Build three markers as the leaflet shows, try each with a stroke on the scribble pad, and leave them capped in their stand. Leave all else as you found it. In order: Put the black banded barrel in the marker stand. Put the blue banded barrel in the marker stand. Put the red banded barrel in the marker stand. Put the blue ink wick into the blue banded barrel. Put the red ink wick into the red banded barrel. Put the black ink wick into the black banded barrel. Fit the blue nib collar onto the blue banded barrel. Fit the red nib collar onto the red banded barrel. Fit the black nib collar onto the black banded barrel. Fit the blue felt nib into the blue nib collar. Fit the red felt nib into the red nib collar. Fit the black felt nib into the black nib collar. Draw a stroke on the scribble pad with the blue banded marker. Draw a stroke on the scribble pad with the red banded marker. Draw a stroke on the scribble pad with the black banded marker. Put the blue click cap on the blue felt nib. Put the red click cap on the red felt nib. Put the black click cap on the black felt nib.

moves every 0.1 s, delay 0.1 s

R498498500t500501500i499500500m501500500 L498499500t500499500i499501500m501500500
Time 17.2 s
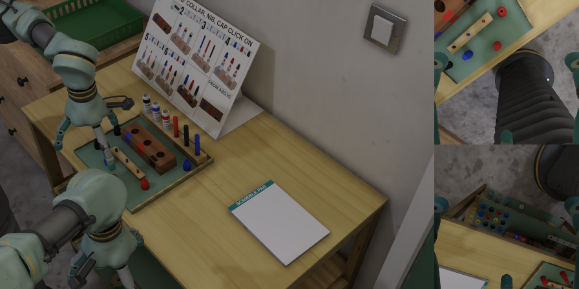C547 R448722373500600500443500582142t500418647i571541647m429541647e413644314 L424721457500600500557500418142t500582647i571459647m429459647e372668504

R498495500t500509500i492496500m508496500 L499498500500496500500t500491500i492505500m508505500
R498491500t500512500i490494500m510494500 L499498500500489500500t500488500i490506500m510506500
R499490500t500511500i491494500m509494500 L499497500500478500500t500489500i490505500m510506500
Rt500508499i491495499m509495499 L498497501500467500500t500492500i491505500m509505500
Rt500506500i491495500m509495500 L498496501500459500500t500494500i490505500m510506500
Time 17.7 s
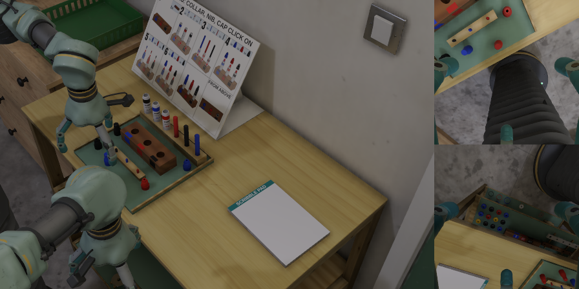C547 R448720373500600500443500582122t500431647i560534647m440534647e412643314 L425721457500600500571500429122t500569647i560465647m440466647e373668504

Rt500505500i491495500m509495500 L498496501500454500500t500495500i490506500m510506500
Rt500506500i490494500m510494500 L498496500500452499500t500495500i491506500m510505500
R498498500t500507500i490494500m510494500 L498496500500450499500t500493500i490506500m510505500
Rt500508500i490494500m510494500 L498496500500452500500t500492500i490506500m510506500e504509499
Rt500508500i490494500m510494500 L499496500500454500500t500492500i490506500m510506500
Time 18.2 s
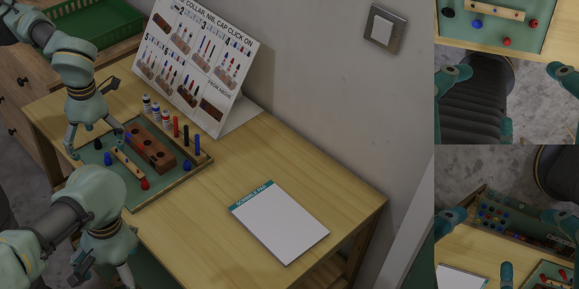C547 R448720373500600500443500582093t500441647i545526647m455526647e412643314 L424720457500600500600500494093t500559647i545474647m455474647e373670505

Rt500508500i490494500m510494500 L499496500500462500500t500492500i490506500m510506500
Rt500508500i490494500m510494500 L498497500500471500500t500491500i489506500m510506500
Rt500509500i489494500m511494500 L498498500500482500500t500492500i489506500m511506500
Rt500512500i489494500m511494500 Lt500489500i489506500m511506500
Rt500512500i495497500m505497500 Lt500488500i489506500m511506500
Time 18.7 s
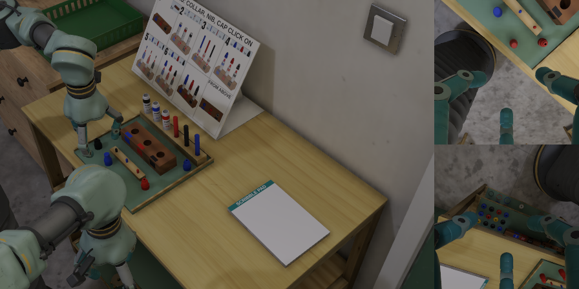C547 R448720373500600500443500582060t500455647i530517647m470517647e412643314 L424719457500600500591500541060t500546647i529483647m470483647e374672505

Rt500512500i496498500m504498500 Lt500487500i495503500m505503500
Rt500506500 Lt500487499i496503499m504503499
Rt500509497i486492495m514492495 Lt500490499i498501499
Rt500504500i499499500m501499500 Lt500492497i486508495m514508495
Rt500509498i491494496m509494496 Lt500497500i499500500m501501500
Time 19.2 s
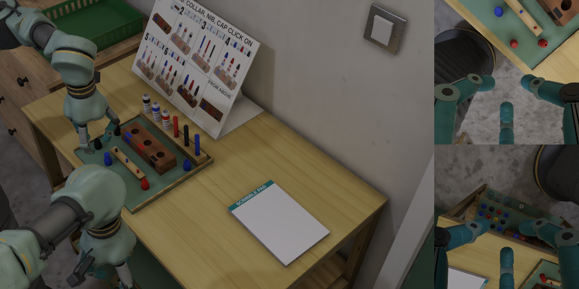C547 R448720373500600500443500582033t500470645i519511645m481511645e412643314 L424719457500600500591500542034t500527646i521488646m479488646e374672504

R498498500t500501501i506503502m494503502 L497497500t500493498i492505496m508505496
R497497500 Lt500500501i505497502m495497502
Lt500496499i496503498m504502498
Lt500501502i506497503m494496503
hold
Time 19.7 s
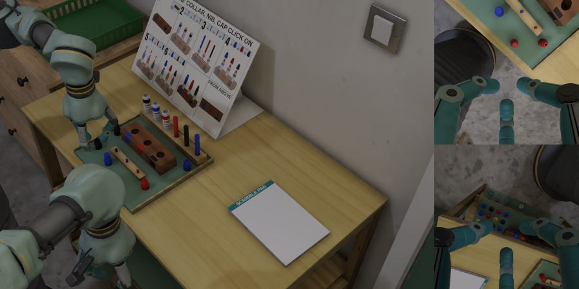C547 R447719373500600500443500582038t500473646i524513647m476513647e412643314 L424718457500600500591500541022t500522645i515492644m485491644e374672505

R499499501 Lt500502501m495497502
R499498501
R499494500e503496502 L498495501e501497499
R498487500e502489501 L498487501e501490499
R498478500e502481501 L498478500e501481498
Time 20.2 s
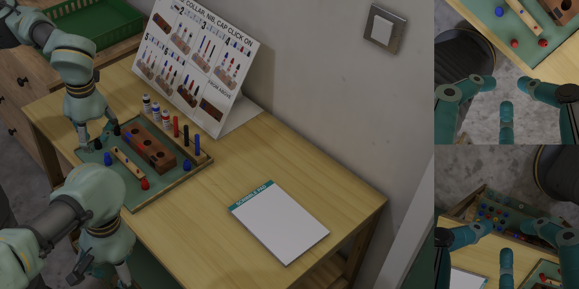C547 R448719373500600500443500582039t500472646i524514647m476514647e412643314 L424718457500600500591500541031t500524646i520489647m480488647e374672505

R498471500e501475502 L498471500e501474497
R498469500e500473502 L498469500e501472497
R499471500e501474502 L499471500e501474498
R499473500e502475502 L499474500e501476498
R499475500e503476502 L499476500e502477499
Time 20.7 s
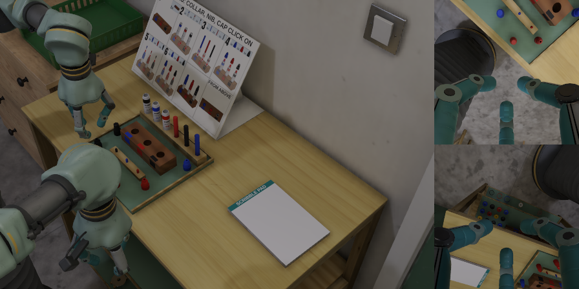C547 R447707373500600500443500582039t500472646i524514647m476514647e411632314 L424705457500600500591500542031t500524646i520489647m480488647e373661504

R499475500e503476502 L498475500e501476499
R498476500e503476502 L498475500e501477499
R498476501e503477502 L498476501e501478499
R498481501e505479501 L498481501e502482500
R498488500e505487501 L498489501
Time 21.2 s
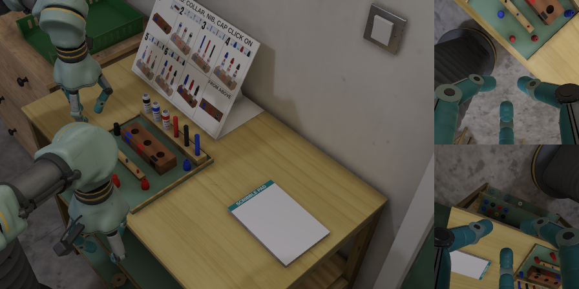C547 R448696373500600500443500582039t500472646i524514647m476514647e411621314 L424695457500600500591500541031t500524646i520489647m480488647e373650504

hold
hold
hold
hold
hold
hold
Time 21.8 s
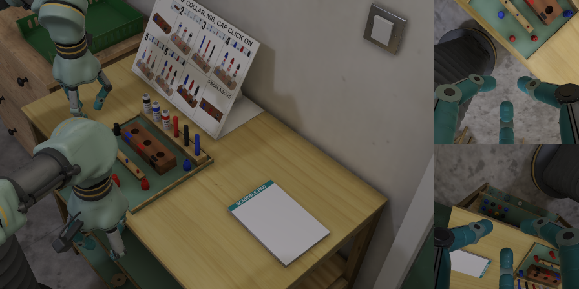C547 R448695373500600500443500582039t500472646i524514647m476514647e412618314 L424694457500600500591500541031t500524646i520489647m480488647e374647505

R498498501 L498498500
R498500502502498500500
R497502504504495501500e503504499
R496504507507492502500e504507496
R495505510509489502500e504509495
R494506513512486502500e505513492
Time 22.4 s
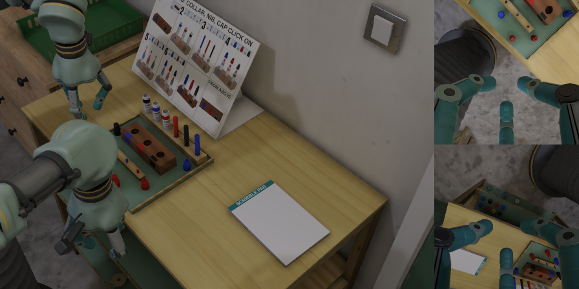C547 R447696374498600504439496579039t500472646i524514647m476514647e412619313 L424693457500600500591500541031t500524646i520489647m480488647e374647505

R493508516515483502500e505516490
R492508518518481502500e505519488
R492508521520480501500e506523487
R492506525523479499500e506526486
R492505528526478497500e507529485
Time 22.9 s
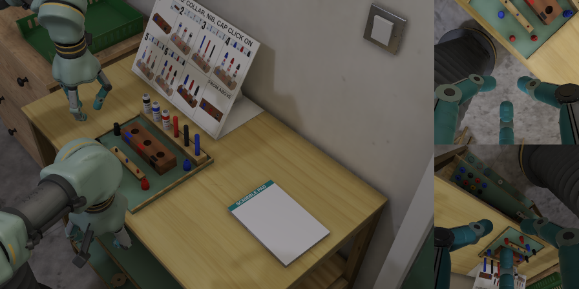C547 R444700383490595529419476554039t500472646i524514647m476514647e414629307 L424693457500600500591500541031t500524646i520489647m480488647e374647505

R492502530529477494500e507532485
R494500532531478491500e507535484
R495497533533480488500e507538486
R497494534534482486500e507541487
R500491534534485483500e508544489
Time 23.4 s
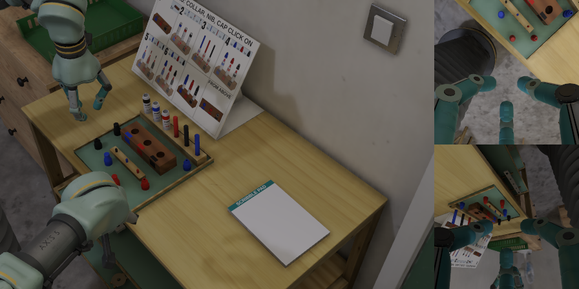C547 R442701396485578561406470514039t500472646i524514647m476514647e416640301 L424693457500600500591500541031t500524646i520489647m480488647e374647505

R504489533534488480500e508546490
R507488531533492478500e508547492
R509488528532496476500e508549496
R512489526530500475500e507550497
R514491523527504474500e508551500
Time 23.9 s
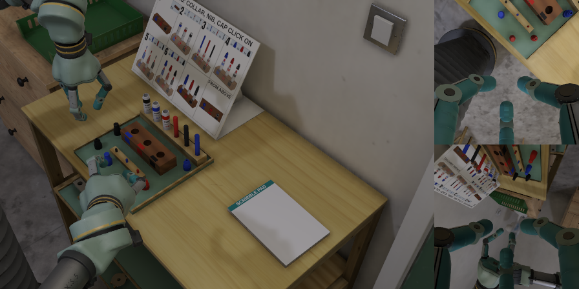C547 R445695413491538592401505488039t500472646i524514647m476514647e419664297 L424693457500600500591500541031t500524646i520489647m480488647e374647505

R517494521523507475500e507551503
R517497519519510475500
R517502518514512477500
R516507516510513478500
R515510516506514480500
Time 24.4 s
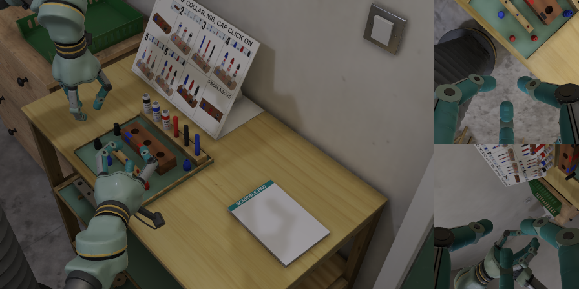C547 R453693422509509599408540505039t500472646i524514647m476514647e421681298 L424693457500600500591500541031t500524646i520489647m480488647e374647505

R513515516503513481500e506541516
R510518517499512483500e506539518
R506522517495511484500e505539519
R503523517493510485500e504535519
R499524517491508487500e504531519
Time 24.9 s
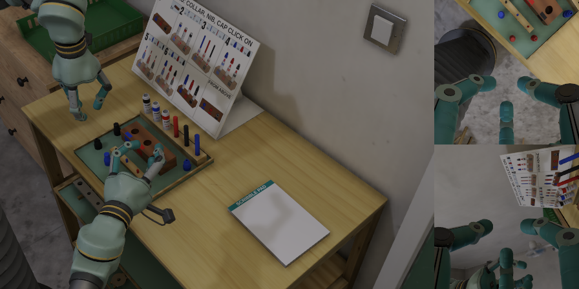C547 R460700429529500596426563522039t500472646i524514647m476514647e424699305 L424693457500600500591500541031t500524646i520489647m480488647e374647505

R497523516490506488500e504527519
R494522516490504490500e504524519
R492521515490502491500e503521518
R491518514490501492500e503518517
R491516513491500493500e503515515
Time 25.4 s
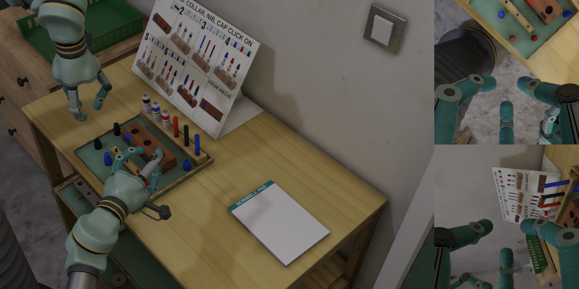C547 R460711436538508592440578518039t500472646i524514647m476514647e425712313 L424693457500600500591500541031t500524646i520489647m480488647e374647505

R492513511492500494500e503512513
R493510509494500495500e502510511
R494506506495500496500e501507508
R495504504e501504505
R496501502498499499500e501502503
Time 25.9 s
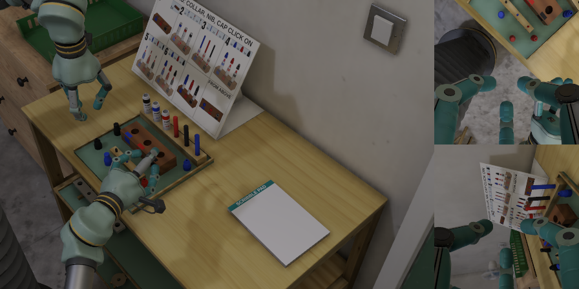C547 R457717441539514591448585509039t500472646i524514647m476514647e426717318 L424693457500600500591500541031t500524646i520489647m480488647e374647505

Re501501502
hold
R499499500
hold
hold
B503495502
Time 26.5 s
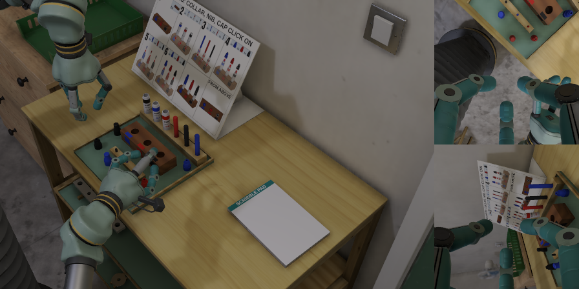C547 R456718441539516591449586507039t500472646i524514647m476514647e426718319 L424693457500600500591500541031t500524646i520489647m480488647e374647505

B509484507
B517471513
B524460518
B529453521
B532449523
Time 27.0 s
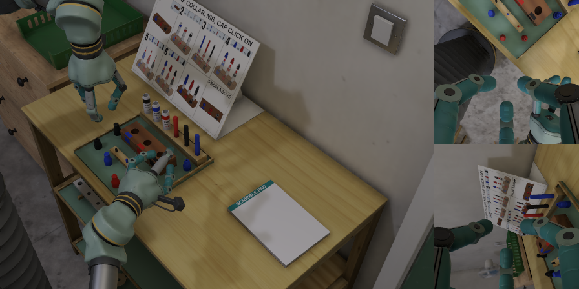C547 R468718441535516592449586505039t500472646i524514647m476514647e440718317 L435693455500600500589500545031t500524646i520489647m480488647e382647501

B532449523
B529453521
B523461517
B516472512
B509485507
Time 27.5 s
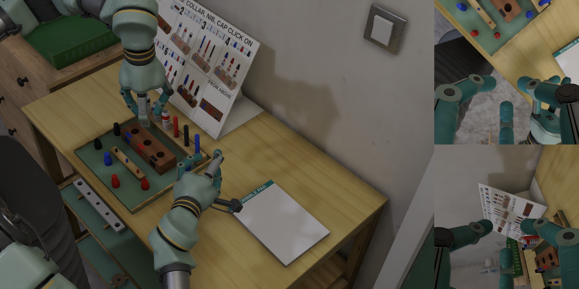C547 R493719440528516595448585501039t500472646i524514647m476514647e473718315 L459694452500600500586500552031t500524646i520489647m480488647e401647495

hold
hold
hold
hold
hold
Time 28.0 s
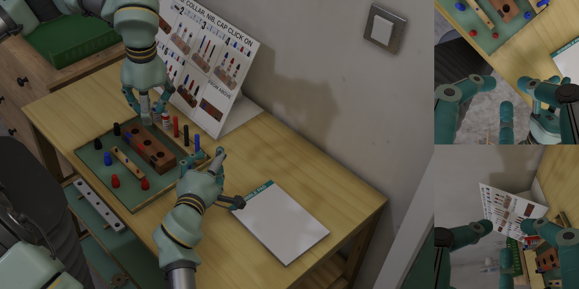C547 R493718441527516595448586501039t500472646i524514647m476514647e478718316 L459693453501600500585500552031t500524646i520489647m480488647e403647494

hold
hold
hold
hold
hold
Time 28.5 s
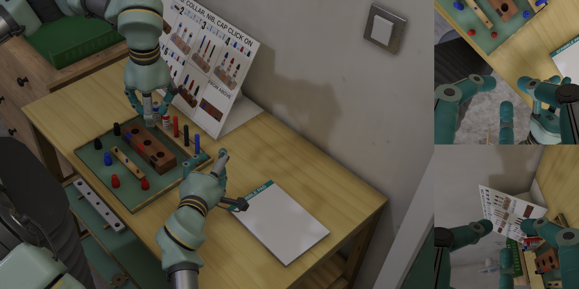C547 R494718441527516595448586501039t500472646i524514647m476514647e478718315 L460693452500600500585500552031t500524646i520489647m480488647e404647494

hold
L499499501
L497500508
L495502518
L492510532
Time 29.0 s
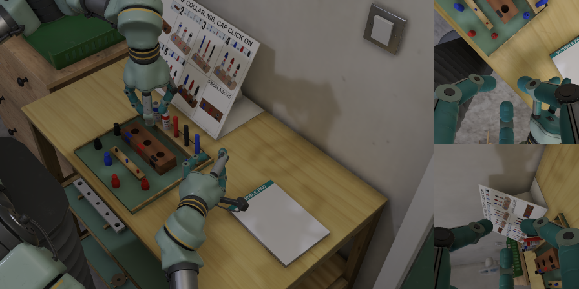C547 R494718441527516595448585501039t500472646i524514647m476514647e478718315 L459694455500600500585500552031t500524646i520489647m480488647e403647495

L489518543
L488525551
L488528554
L488529555
L488529555
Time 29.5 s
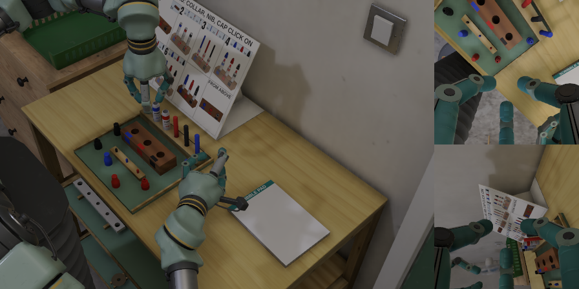C547 R494718441527516595448586501039t500472646i524514647m476514647e478718315 L455705477500600500585500552031t500524646i520489647m480488647e392654507

L487529556
L488529556
L488529556
L488529555
L488529556
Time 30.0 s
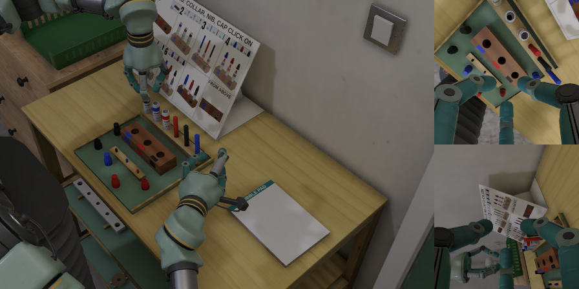C547 R494718441527516595448586501039t500472646i524514647m476514647e478718315 L451717499500600500585500552031t500524646i520489647m480488647e383661515

L488529555
L488529553
L489527548
L491523537501501500500
L493518524
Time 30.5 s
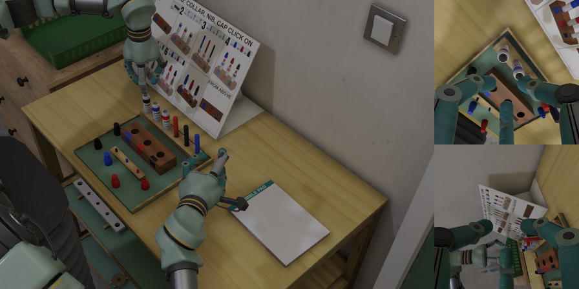C547 R494718441527516595448586501039t500472646i524514647m476514647e478718315 L446730523500600499585500552031t500524646i520489647m480488647e376668520

L496510512
hold
hold
hold
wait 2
L498508499
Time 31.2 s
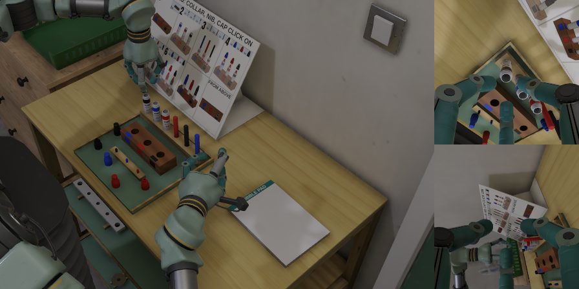C547 R494718441527516595448586501039t500472646i524514647m476514647e478718315 L445734527500600500586500552031t500524646i520489647m480488647e375671520

Re501500503 L497517498e502517499
L497528498
L497531499
L498530500
L499524500
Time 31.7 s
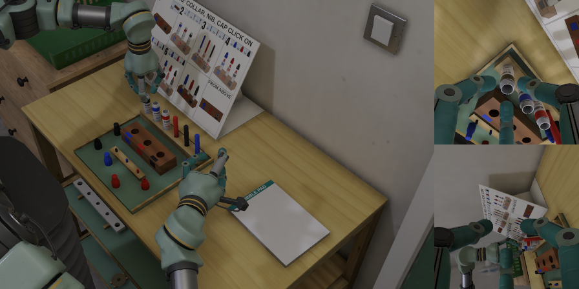C547 R494718441527516595448586501039t500472646i524514647m476514647e478718315 L445744527500600500586500552031t500524646i520489647m480488647e375677520

L499514499
hold
hold
Lt500496500i496502500m504502500
Li495502500
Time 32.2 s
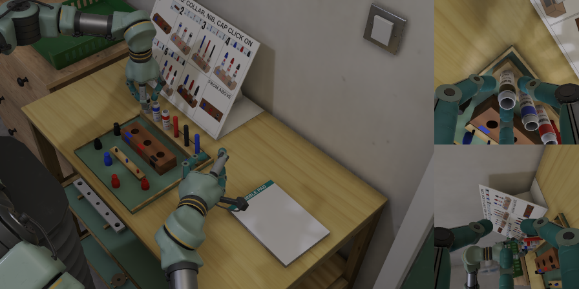C547 R494718441527516595448586501039t500472646i524514647m476514647e478718315 L445749527500600500586500552031t500523646i520489647m480488647e375681520

Lt500496500i495503500m504503500
Lt500496500i495503500m504503500
Lt500496500i495503500m504503500
Lt500496500i495503499m505502500
Lt500499500i497502499m502501499
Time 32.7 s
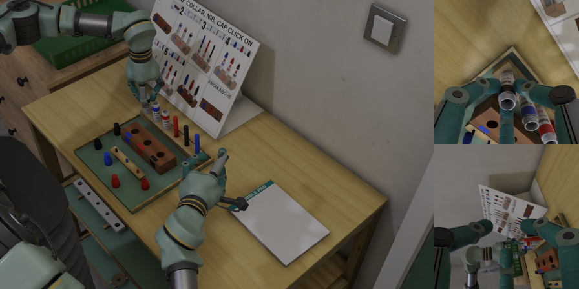C547 R494718441527516595448586501039t500472646i524514647m476514647e478718315 L445749527500600500586500552018t500517647i514492648m485492647e375681520

Lt500496498i493504496m506503496
Lt500493496i489506494m510506494
Lt500491496i488507493m511506494
hold
Li489506494
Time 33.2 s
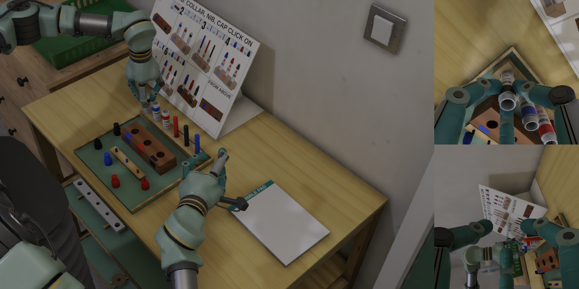C547 R494718441527516595448586501039t500472646i524514647m476514647e478718315 L445749527500600500586500552015t500517646i513493647m486492646e375681520

hold
hold
L498490500
L498479500
L499462500
L499450498
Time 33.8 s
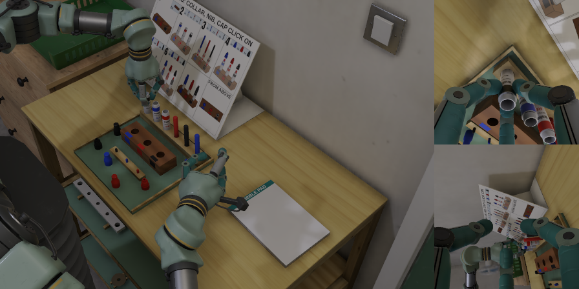C547 R494718441527516595448585501039t500472646i524514647m476514647e478718315 L445747527500600500586500552015t500516646i513493647m486492646e375680520

L500444494
L502448487
L506467471
L511488456
L514505444
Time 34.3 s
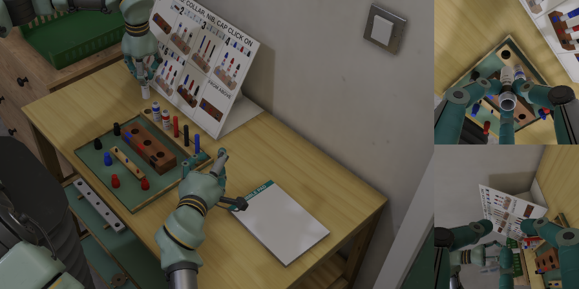C547 R494718441527516595448586501039t500472646i524514647m476514647e478718315 L446726523500600500586500552015t500516646i513493647m486492646e375667520

L516511440
L515513439
L515514440
R498498500 L514514443
L513516448
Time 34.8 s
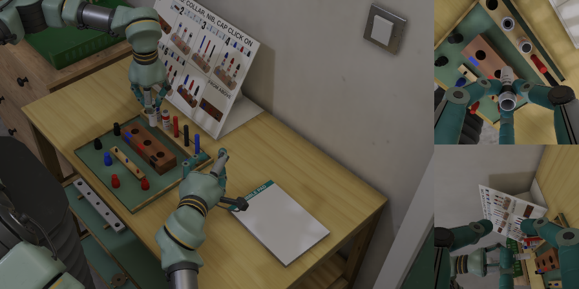C547 R494718441527516595448585501039t500472646i524514647m476514647e478718315 L454731494500600501586500552015t500516646i513493647m486492646e388671513

L509517462
L504517477
L500511490
hold
hold
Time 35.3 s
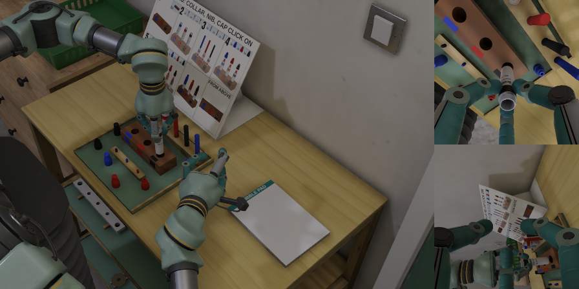C547 R494718441527516595448585501039t500472646i524514647m476514647e478718315 L457738481500600500586500552015t500516646i513493647m486492646e393676509

L499499500t500492496i490507494
hold
hold
L499500501
L499501502
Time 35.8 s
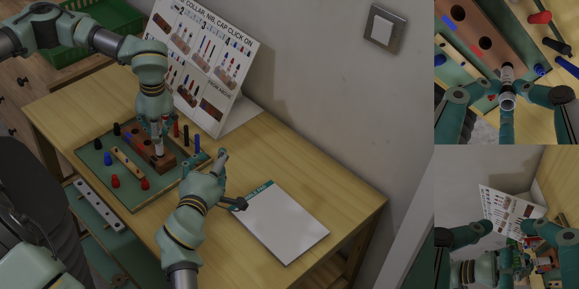C547 R494718441527516595448585501039t500472646i524514647m476514647e478718315 L458738481500600500586500552015t500516646i513493647m486492646e393676509

L500503503
L500504502
L499506501
L498507500
L498505500
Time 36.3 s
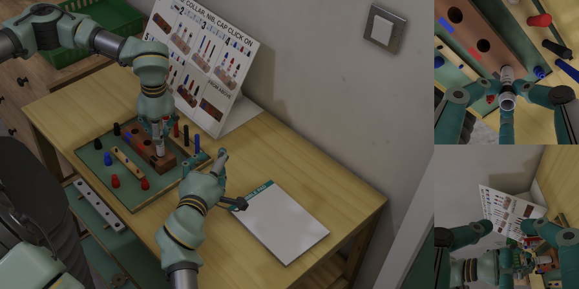C547 R494718441527516595448586501039t500472646i524514647m476514647e478718315 L458740482500600500586500551015t500516646i513493647m486492646e393678509

hold
hold
hold
L498506500
L498512500e501514498
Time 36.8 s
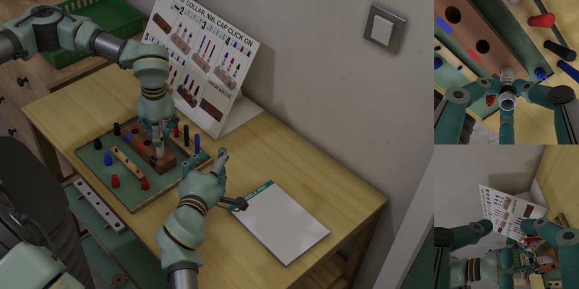C547 R494718441527516595448586501039t500472646i524514647m476514647e478718315 L458742482500600500586500552015t500516646i513493647m486492646e393679509

L498516500
L499513500
L499508500
hold
hold
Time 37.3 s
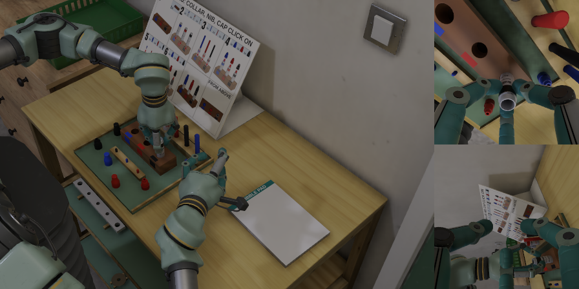C547 R494718441527516595448586501039t500472646i524514647m476514647e478718315 L458747482500600500586500552015t500516646i513493647m486492646e393683509

hold
Lt500496498i495503497m505503497
Lt500499500i499500500m501500500
Lt500501500i501499500m499499500
Lt500503500i502499500m498499500
Lt500504500i503499500m497498500
Lt500505500i506497500m495497500
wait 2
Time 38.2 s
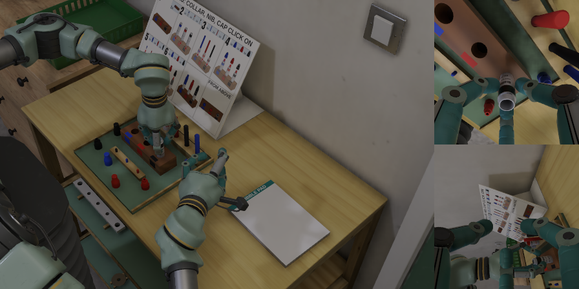C547 R494718441527516595448585501039t500472646i524514647m476514647e478718315 L458748482500600500586500552024t500521646i517491647m482490646e393683509

hold
hold
L498495500
L499487500
L499476500
L499464500
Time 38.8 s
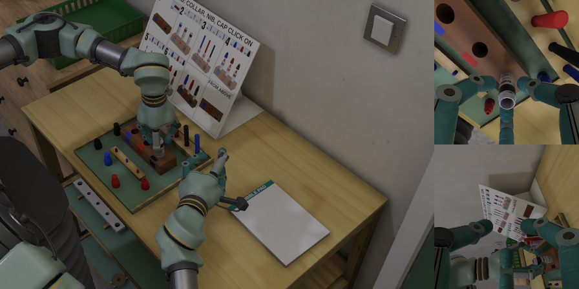C547 R494718441527516595448585501039t500472646i524514647m476514647e478718315 L458746482500600500586500552031t500523646i520489647m480488646e393683509

L497463505
L496471515
L493485530
L492497544
L491503553
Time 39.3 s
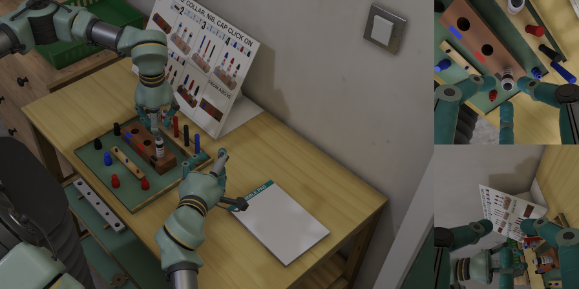C547 R494718441527516595448586501039t500472646i524514647m476514647e478718315 L457734486500600500586500551031t500523646i520489647m480488646e391674511

L490506556
L490506555
L490506552
L492507543
L494508529
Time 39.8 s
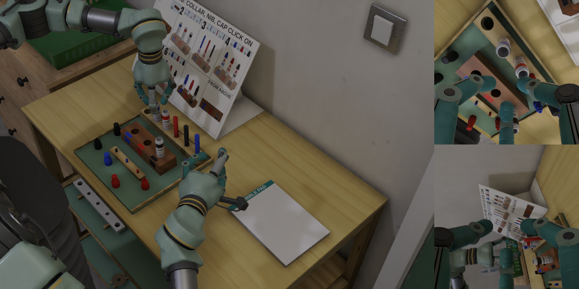C547 R494718441527516595448586501039t500472646i524514647m476514647e478718315 L454736510500600500586500552031t500523646i520489647m480488646e383674516

L496508516
hold
hold
hold
hold
hold
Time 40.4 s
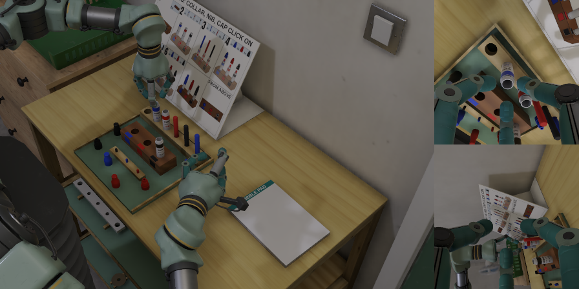C547 R494718441527516595448586501039t500472646i524514647m476514647e478718315 L452739519500600500586500552031t500523646i520489647m480488646e382675517

L499504500
L499510500
L498517499
L498521499
L498519500
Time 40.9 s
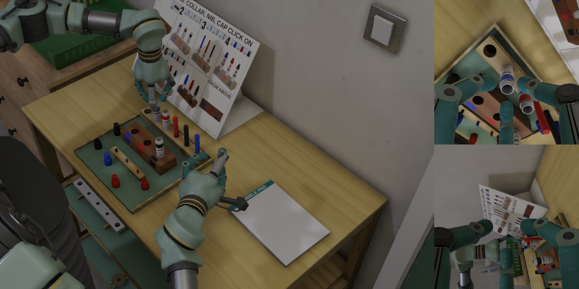C547 R494718441527516595448586501039t500472646i524514647m476514647e478718315 L452744518500600500586500552031t500523646i520489647m480488646e382677517

L499515500
L499508500
hold
L498500500
Lt500496500i496502499m503502500
